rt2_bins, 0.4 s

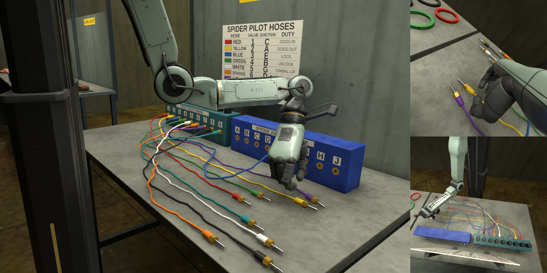R 495 -145 48, 22 -1 -98, -78 -60 -17, 11, tips 22 35 129, 23 78 131, 7 52 89, -14 49 80. Base. Camera 69 -822 415, 24 93 -29, 97 -25 0

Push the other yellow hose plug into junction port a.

0 128 124 122 124 133 136 228 128 126 128 128 129 128 128 128 128 128 128 128 128 128 128
